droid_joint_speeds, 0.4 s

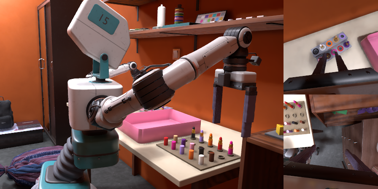R joints 155 64 -129 82 -68 115 -167, 389 -470 246, 0 0 -100, 0 -100 0, 128. L joints 128 82 -111 71 94 -77 -10, 511 631 134, 50 3 -86, 4 -100 -1, 35. Torso joints 216. Base. Camera -87 -1075 463, 30 94 -17, 95 -30 2

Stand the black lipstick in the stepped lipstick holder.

[0.00, 0.00, 0.00, 0.00, 0.00, 0.00, 0.00, 0.00, 0.05, -0.04, 0.03, 0.80, -0.27, -0.09, 1.07, 0.73, -0.001, 0.000, 0.000, 0.000]
